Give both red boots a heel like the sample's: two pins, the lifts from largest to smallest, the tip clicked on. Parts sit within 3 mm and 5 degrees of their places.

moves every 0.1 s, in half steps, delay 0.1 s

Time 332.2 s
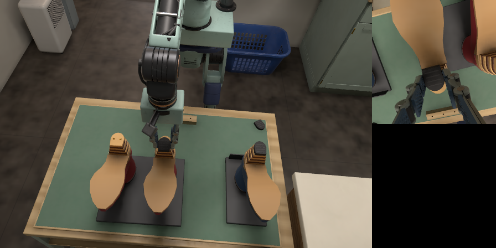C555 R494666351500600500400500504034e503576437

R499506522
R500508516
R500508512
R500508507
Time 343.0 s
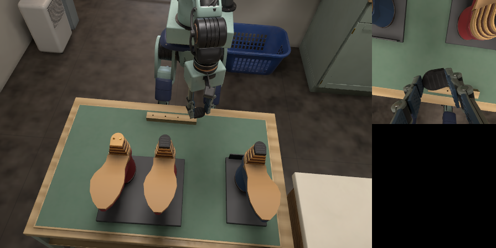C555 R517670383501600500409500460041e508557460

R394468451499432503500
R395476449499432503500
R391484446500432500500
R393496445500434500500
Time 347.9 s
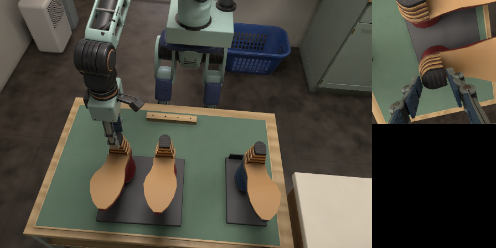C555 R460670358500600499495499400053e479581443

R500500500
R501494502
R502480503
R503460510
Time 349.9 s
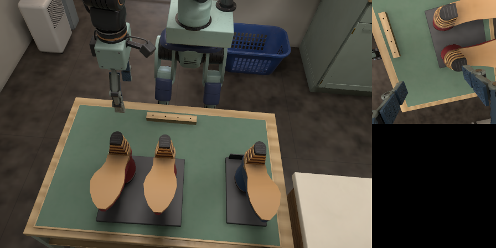C555 R466643375500600500496500400100e486563460

hold
hold
hold
hold
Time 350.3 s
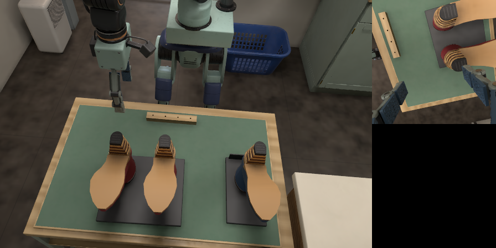C555 R466643375500600500496500400100e486563460

done
